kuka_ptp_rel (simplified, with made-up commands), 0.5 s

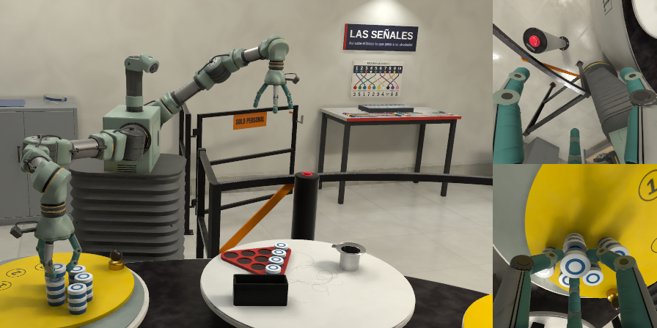R joints 80 129 -86 70 -118 108 -2, -42 -776 198, 0 0 -100, 2 100 0, 40, tips 0 -28 146, 24 14 146, -25 13 146. L joints 131 5 -118 39 -100 139 -112, 559 101 500, 0 0 -100, 0 -100 0, 142, tips 0 82 147, 71 -41 147, -71 -41 147. Torso joints 336. Base. Camera 394 -2067 837, 3 97 -26, 100 -2 4

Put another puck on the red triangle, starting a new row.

R: PTP_REL {A1 0.31, A2 -1.45, A3 4.31, A4 19.48, A5 -2.13, A6 3.00, A7 10.00}
R: GRIP(25.5)
L: PTP_REL {A1 -0.17, A2 0.37, A3 0.57, A4 0.97, A5 0.09, A6 -0.75, A7 1.18}
SET_torso({t1 2.6})
